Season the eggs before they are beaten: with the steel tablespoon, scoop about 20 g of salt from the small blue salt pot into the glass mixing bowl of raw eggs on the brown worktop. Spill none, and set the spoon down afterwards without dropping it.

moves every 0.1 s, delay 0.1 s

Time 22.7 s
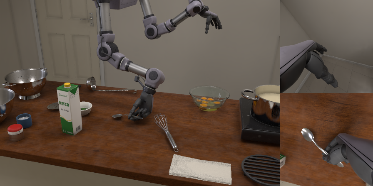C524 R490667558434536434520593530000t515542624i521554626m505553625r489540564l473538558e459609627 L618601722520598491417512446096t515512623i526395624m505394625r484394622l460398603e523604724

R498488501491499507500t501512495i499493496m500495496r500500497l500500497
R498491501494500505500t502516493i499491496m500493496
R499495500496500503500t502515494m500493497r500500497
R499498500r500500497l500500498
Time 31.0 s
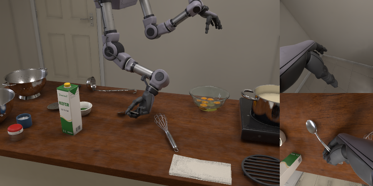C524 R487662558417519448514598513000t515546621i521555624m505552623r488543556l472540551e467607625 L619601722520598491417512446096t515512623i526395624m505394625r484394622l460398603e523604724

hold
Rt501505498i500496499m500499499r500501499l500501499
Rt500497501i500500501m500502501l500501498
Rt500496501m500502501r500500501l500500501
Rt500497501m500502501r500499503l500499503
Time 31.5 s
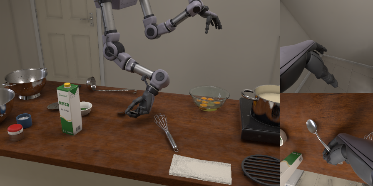C524 R487661558416517448513598512000t515544622i521556625m505553624r488544555l472541550e467607625 L619601722520598491417512446096t515512623i526395624m505394625r484394622l460398603e523604724

Rt500502500i500498499m500499500r500498504l500498504
R502502501502500497500t501509497i500495498m500496499
R505504502505500494500t502513495i499493497m500494497r500500501l500499500
R508506502509501491500t501509497i500495498m500496498r500501498l500501498
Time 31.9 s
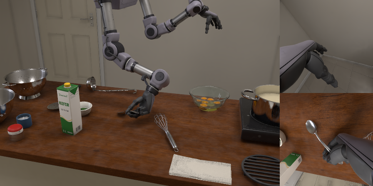C524 R488662558417521448516598514000t515545622i521555625m505552624r488542559l473539554e467607625 L619601722520598491417512446096t515512623i526395624m505394625r484394622l460398603e523604724

R510508502512501488500t500499501i500499500m500501501
R508506502509501490500t500498501i500500501m500502501
R503503501i500499500r500499501l500499501
R500501501501500499500m500499500r500499502l500499502
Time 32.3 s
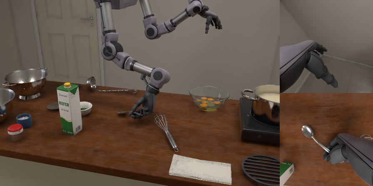C524 R491665560421539453529592527000t515544623i521556626m505553624r488543557l472540552e465607622 L618601722520598491417512446096t515512623i526395624m505394625r484394622l460398603e523604724

R500500500t501506498i500495498m500497499r500499503l500499502
Rt502512495i499493497m500494497r500500501
R500501501501500499500
R501502502503501497500t501504498i500497499m500499499r500499502l500499502
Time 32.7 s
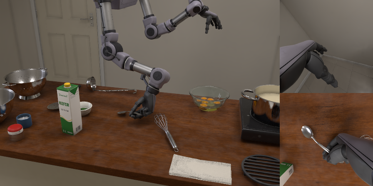C524 R491666560421539453529592527000t515545623i521554625m505551624r488542559l473539554e465607622 L619601722520598491417512446096t515512623i526395624m505394625r484394622l460398603e523604724

R501504503505502494500t500495501i500501500m500503501r500499505l500499504
R501506504507503490500t500492502i500502501m500505502r500499506l500499505
R502507506510504488500r500499505
R502507505511504488500i500501500l500500502
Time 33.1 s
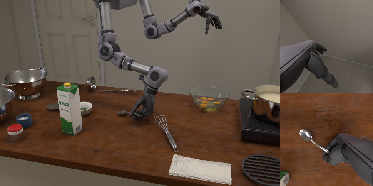C524 R492668561424549458538587533000t515542623i521556625m505554624r489540563l473538557e462606620 L619601722520598491417512446096t515512623i526395624m505394625r484394622l460398603e523604724

R501507504511503487500r500500501
R500506502510501487500
R499506500510501487500
R500506499511501486500
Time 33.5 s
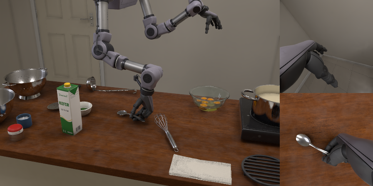C524 R493672564433568470554572544004t515538624i521557625m505556625r489540566l473538559e454605615 L618601722520598491417512446096t515512623i526395624m505394625r484394622l460398603e523604724

R499506499510500488500
R499504499507500491500
R499502500506500492500t500497500i500502500m500503500
R499501499507500491500
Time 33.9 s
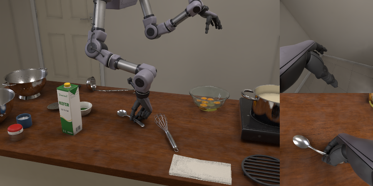C524 R493674564447583482565554553004t515537624i521557625m505556625r489540566l473538559e447601608 L619601722520598491417512446096t515512623i526395624m505394625r484394622l460398603e523604724

R498500498508500489500i500503500m500503500
R499500499509500488500t500497500i500503500m500505500
R498500499510501488500i500503500
R498500498511501487500t500495500i500505500m500508500
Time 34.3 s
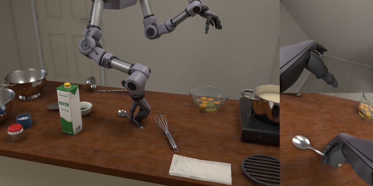C524 R493675564461592493572536559011t515534624i522560625m505560625r489540566l473538559e441597603 L618601722520598491417512446096t515512623i526395624m505394625r484394622l460398603e523604724

R498500498510500488500t500497500i500502500m500505501
R499500499507500490500t500495500i500505500m500508501
R500501500505500493500t500495500i500505500m500508501
R500501501m500508501
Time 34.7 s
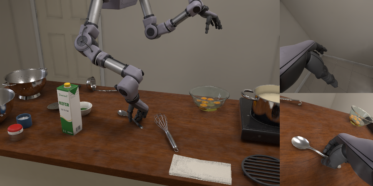C524 R493675564476597505577516562022t515529624i522565625m505566625r489540566l473538559e437592597 L619601722520598491417512446096t515512623i526395624m505394625r484394622l460398603e523604724

R502501502
R502502502499500502500
R502502502498500503500
Rm500504502
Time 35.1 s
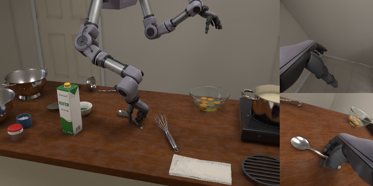C524 R494675564476597505577516562028t515526624i522568625m505569624r489540566l473538559e438592597 L618601722520598491417512446096t515512623i526395624m505394625r484394622l460398603e523604724

hold
hold
R503500494498503503500t500502500i500498500m500501502
R505499489497506505500t500503499i500499500m500501501
R504500491497504504500t501509498i500497499m500498499r500500498l500500499
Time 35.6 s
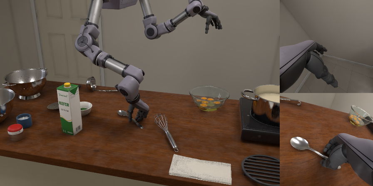C524 R494675563474596504577519561027t515526624i522568625m505568625r489540566l473538559e439592597 L618601722520598491417512446096t515512623i526395624m505394625r484394622l460398603e523604724

Rt501511497i500496499m500496499r500500497l500500497
R501502500497500504500t501514496i500494498m500494498r500500497
R501503501495500507500t500507498i500496499m500496499r500500497
R503502502493500509500t499491503i500503502m500502502r500500503l500500503
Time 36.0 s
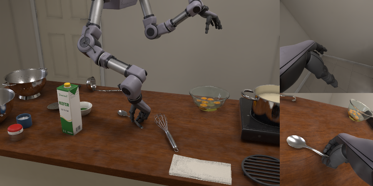C524 R495675561470595502579524557015t516535622i522564624m505565624r489540564l473538557e441594598 L618601722520598491417512446096t515512623i526395624m505394625r484394622l460398603e523604724

R502500502492500511500i500502502m500504502
R501500501495500508500t500496502i500503501m500502502r500500503l500500502
Rt501507498i500498499m500499500r500500498l500500498
Rt501510497i500497499m500498500r500500497
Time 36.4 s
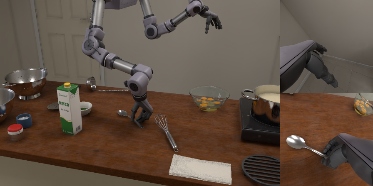C524 R496675561457590493574540554018t515530624i522564625m505563623r489540566l473538560e445597602 L619601722520598491417512446096t515512623i526395624m505394625r484394622l460398603e523604724

Rt500508498i500496499m500498500r500500497l500500497
Rt500505499m500498500r500500497l500500498
R500502500499500501500t500499501i500501501m500500501r500500497l500500498
R500502500498500502500t500499501i500501501r500501498l500501498
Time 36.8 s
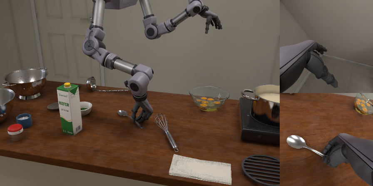C524 R496675561457590492574540554006t516539622i522560624m505561623r489540562l473538556e445597602 L619601722520598491417512446096t515512623i526395624m505394625r484394622l460398603e523604724

R500502501497500504500t500500501
R501502501495500508500t500502500i500499500m500500501l500501500
R501502502492500512500t500503500i500498500m500500501r500500501
R501502502490500514500t500503499m500500501
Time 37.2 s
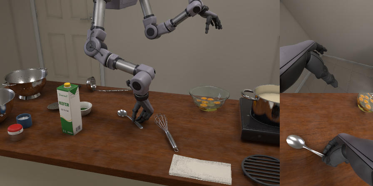C524 R496675561451586488571547552007t516538623i522561625m505559623r488541560l473539554e448599604 L618601722520598491417512446096t515512623i526395624m505394625r484394622l460398603e523604724

R498502502490500515500t500503499i500498499m500501501
R495501502490500515500t500503499i500498499m500501501
R494501502491500513500
R493501502494500510500t500503499i500499500m500502501r500500499
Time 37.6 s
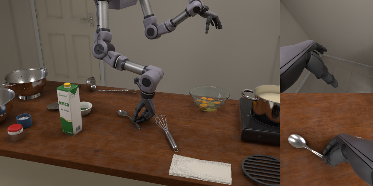C524 R496674561436573477560567543000t516541622i521558624m505555622r489541561l473539555e457603611 L619601722520598491417512446096t515512623i526395624m505394625r484394622l460398603e523604724

R493501502496500506500t500503499i500498500m500502501l500500499
R494500501497500505500t500504499i500498500m500501501r500501498
R496499501497500505500t500504499i500497500m500500501
R497497501495500507500t500505498i500497499r500501498l500500499
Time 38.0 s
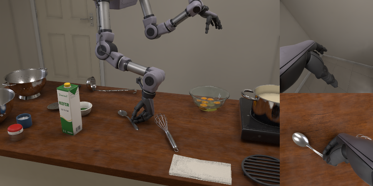C524 R493674562429564472553576538000t516544622i521557624m505554622r488541560l473539554e459605615 L618601722520598491417512446096t515512623i526395624m505394625r484394622l460398603e523604724

R496495501493500510500t501506498i500496499m500498500l500501498
R496492501492500513500t501503499i500497499m500499500r500501497
R495490501490500515500t499492503i500502501m500502502r500498508l500498506
R495488502489500515500t499495503i500499501m500499502
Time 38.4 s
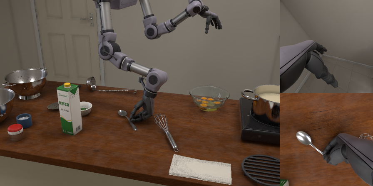C524 R491672562422553467544584531000t516546621i521556624m505554623r488542558l472539553e463606618 L618601722520598491417512446096t515512623i526395624m505394625r484394622l460398603e523604724

R495486502490499514500t499497503i500498501m500498502
R498491501494499508500t500502501i500496500m500495500l500500502
R500497500498500503500i500495500
Rt501506498i500497499m500497498
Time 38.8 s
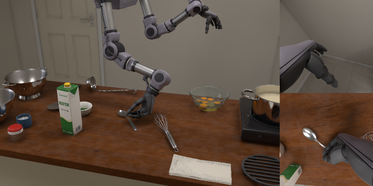C524 R489665562413531461526595518000t515541625i521555625m505553626r489540566l473537559e468607623 L619601722520598491417512446096t515512623i526395624m505394625r484394622l460398603e523604724

Rt501512496i500494498m500495497r500500497l500500498
R500500500500500499500
R500499499502501497500t501502498i500501499m500502499r500500499l500500499
R500499498504502494500t500489500i501509500m500511501r500500502l500500501
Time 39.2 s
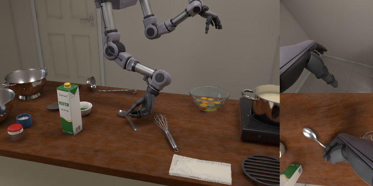C524 R489665562413530461525595517000t515544624i521553625m505551625r489540564l473537558e468607623 L619601722520598491417512446096t515512623i526395624m505394625r484394622l460398603e523604724

R501499496505504491500t500484500i501513500m500513500l500500502
R501499496507505488500t500485501m500513501
R501498495508505486500
R500497495509506485500
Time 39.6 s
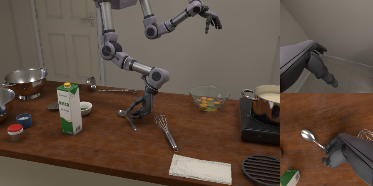C524 R489665561415541467536591522015t515533624i522563625m505561625r489540566l473537559e463606618 L619601722520598491417512446096t515512623i526395624m505394625r484394622l460398603e523604724

R501498495509506484500
R501498495509506484500
R500499495509505485500
R499501495509505484500
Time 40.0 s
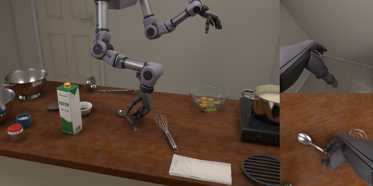C524 R490665560425563480556577530024t515527624i522566625m505567625r489540566l473537560e453602609 L619601722520598491417512446096t515512623i526395624m505394625r484394622l460398603e523604724

R499503497509504483500
R498505498508502483500
R497507498508501483500
R497508498508501483500
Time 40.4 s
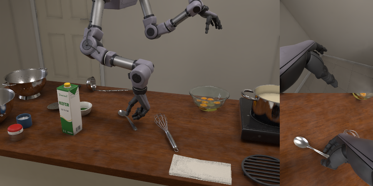C524 R491667559443582494576555536024t515527624i522566625m505567625r489540566l473537560e441596601 L619601722520598491417512446096t515512623i526395624m505394625r484394622l460398603e523604724

R497508498508500483500
R497508498507500484500
R497509498506501486500
R498510499504501490500
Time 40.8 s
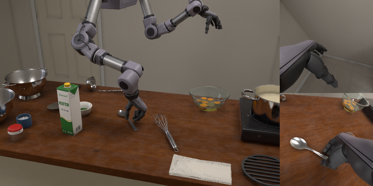C524 R491670559464593504586531541024t515527624i522566625m505567625r489540566l473537560e433589595 L619601722520598491417512446096t515512623i526395624m505394625r484394622l460398603e523604724

R499510499503500493500
R499508500502500495500
R499506500501500497500
hold
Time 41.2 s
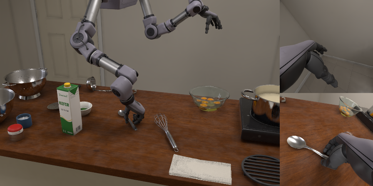C524 R490674558475596509589518542024t515527624i522566625m505567625r489540566l473537560e433588594 L619601722520598491417512446096t515512623i526395624m505394625r484394622l460398603e523604724

hold
R499502500
hold
Rm500502502
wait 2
R499502501498501505500t500502500i500498500m500500501
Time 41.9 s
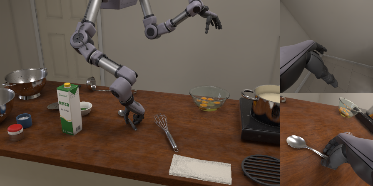C524 R491675559477597510589517542024t515527624i522566625m505565624r489540566l473537560e433588594 L619601722520598491417512446096t515512623i526395624m505394625r484394622l460398603e523604724

R500502502496501510500t500505499l500500499
R501502502495500512500t501509498i500496499m500497499r500500497l500500498
R501502501495500512500l500500497
R500502501496501509500t501508498i500496499m500498500r500500497
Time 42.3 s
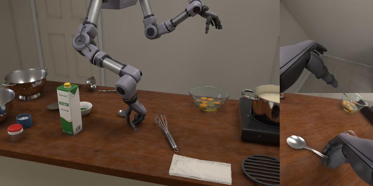C524 R491675559465594504586530540014t516533623i522563625m505562624r489540564l473537558e435591596 L619601722520598491417512446096t515512623i526395624m505394625r484394622l460398603e523604724

R500502501t500502500i500499500m500500501r500500497l500500498
R499502500499500503500t500504499i500498500m500499501l500500498
R499502500499500504500t500504499r500500497l500500498
R500502501497500507500t500506498i500497499m500499500r500501497l500500498
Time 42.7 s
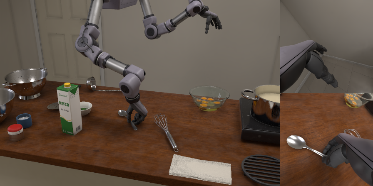C524 R491675559459591502584537539008t516537623i522561624m505559623r489540561l473537555e438593599 L619601722520598491417512446096t515512623i526395624m505394625r484394622l460398603e523604724

R500502501496500509500m500499500l500501498
R500502501497500507500i500498500r500501497l500501498
R499502501t501504499r500501498l500501498
Rt500499501i500501501m500501501r500501499l500501499
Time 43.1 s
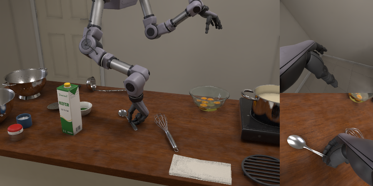C524 R491675559451587498581546537004t516539622i522559624m505558623r488541558l473538553e442596601 L619601722520598491417512446096t515512623i526395624m505394625r484394622l460398603e523604724

Rr500501501
Rt500500501m500500501r500500502l500501501
R498501500501500498500t500494502i500502501m500504503r500499506l500499505
R497499500503500495500t499491502i500504501m500507503r500499507
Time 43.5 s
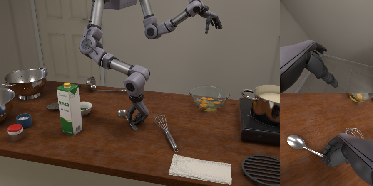C524 R491675559451587498581546537006t515537623i522559625m505557623r488542558l472539553e442596601 L619601722520598491417512446096t515512623i526395624m505394625r484394622l460398603e523604724

R496499500504500492500t499489502i500505501m500509503l500499505
R497500500505500490500t500495500m500509502r500499504l500499504
R498501500504500491500t500499500m500508502
R499501500503501494500t500503500i500499500m500506502l500500501
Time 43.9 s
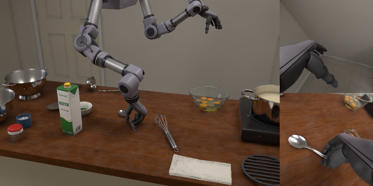C524 R490675559463593504586533540021t515528625i522564626m505563625r489541565l473538559e437593598 L618601722520598491417512446096t515512623i526395624m505394625r484394622l460398603e523604724

R500502500t500503500
R500503501
hold
hold
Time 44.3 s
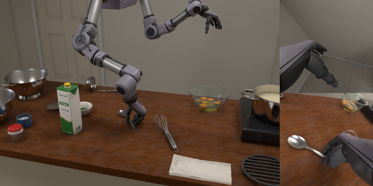C524 R491675559466594505587529540017t515531625i522563626m505562624r489540566l473538560e435591597 L619601722520598491417512446096t515512623i526395624m505394625r484394622l460398603e523604724

Rt500502500i500498500m500503502
Rt500503499i500498499m500502501
Rt501507498i500496499m500499500r500500499l500500499
R499503500t501512496i499494498m500496499r500500497l500500497
Rt501516495i499492498m500494498
Rr500500497
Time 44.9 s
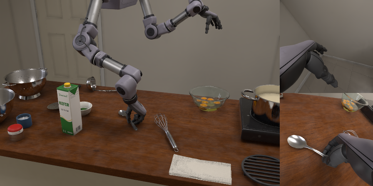C524 R491675559466594506587529540006t515538623i521558624m505560623r489540564l473538558e435591597 L619601722520598491417512446096t515512623i526395624m505394625r484394622l460398603e523604724

Rt501508497i500495498m500496498r500500497l500500498
Rt501506498i500494498m500495499l500500498
R500501500499500501500r500500497l500500498
R501501501498500504500t501502500i500497499m500498500r500501497l500500498
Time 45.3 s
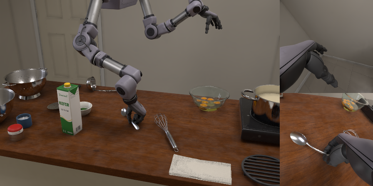C524 R490676559466594505587529540000t515543622i521556624m505557623r489540561l473538555e435591597 L619601722520598491417512446096t515512623i526395624m505394625r484394622l460398603e523604724

R501501501498500506500t501504499i500497499l500501498
R500501501498500504500t501507498i500496499m500498499r500501497l500501498
R500501500499500502500t501509496m500498499r500501498l500501498
Ri500495498
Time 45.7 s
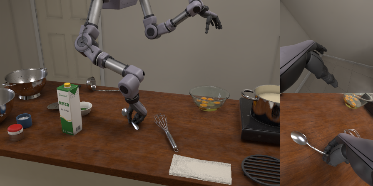C524 R491675559461592503585535539000t516542622i521555624m505557623r488541557l473539553e437593598 L619601722520598491417512446096t515512623i526395624m505394625r484394622l460398603e523604724

Rt501509497i500494498m500496499r500501499l500501499
Rt501507498i500495499m500497500
R499500500500500499500t500502500i500499500m500499500
R499499500501500499500t500500499i500501500m500501500r500499501l500499501
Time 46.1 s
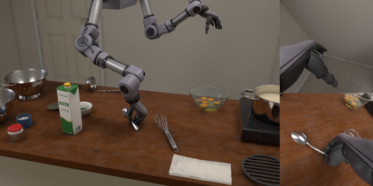C524 R491675559461592503585535539000t515542622i521555624m505556623r488542556l472540551e438593598 L619601722520598491417512446096t515512623i526395624m505394625r484394622l460398603e523604724

R499499500501500498500
R500499500501500498500t500502499i500499499m500499499
Rt500501500i500499500m500499500
Rt500499501i500501500m500501500
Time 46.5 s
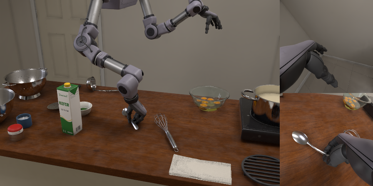C524 R490675559463593504586533539001t515541622i521556624m505557623r488541557l473539552e436592598 L618601722520598491417512446096t515512623i526395624m505394625r484394622l460398603e523604724

Rt500496500i500504500m500505500
Rt500496500i500504500
Ri500504500m500502500
Rt500501500i500499500m500498500
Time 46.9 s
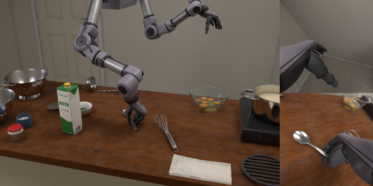C524 R490675559463593504586533539008t515537622i522560625m505561623r488541557l473539552e436592597 L619601722520598491417512446096t515512623i526395624m505394625r484394622l460398603e523604724

Rm500497500
R500501500t500496502i500501501m500503502r500499509l500499507
Rt500494502i500501501m500501503
R500501500t500501500i500499500m500502501
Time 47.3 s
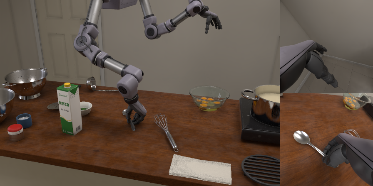C524 R490675559463593504586533539008t515537623i522560625m505559623r488541559l473538554e436592597 L619601722520598491417512446096t515512623i526395624m505394625r484394622l460398603e523604724

Rt501511497i500495499m500498500r500500499l500501499
Rt500501500i500499500m500501501r500500501l500500501
Rt500500501i500499500m500501501r500500501l500500501
Rt500503499i500497499m500498500r500500499l500500499
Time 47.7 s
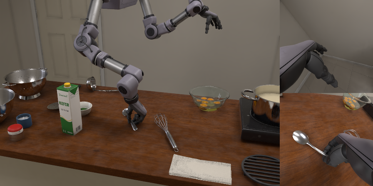C524 R491675559463593504586532539005t515538623i521558625m505558624r489540565l473538559e436592597 L619601722520598491417512446096t515512623i526395624m505394625r484394622l460398603e523604724

Rt501513495i499493497m500495498r500500497
R499502500t501514495
Ri500494498m500495498r500500497l500500498
R500501500499500501500t501508497r500500497l500500498
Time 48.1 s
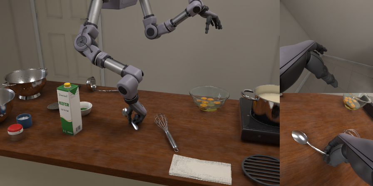C524 R491676559463593504586533539000t515542622i521555624m505556623r489540563l473538557e436592598 L619601722520598491417512446096t515512623i526395624m505394625r484394622l460398603e523604724

R501501501498500504500l500500498
R501501501498500506500t502509497m500495498r500501497l500500498
R501501501498500504500l500501498
hold
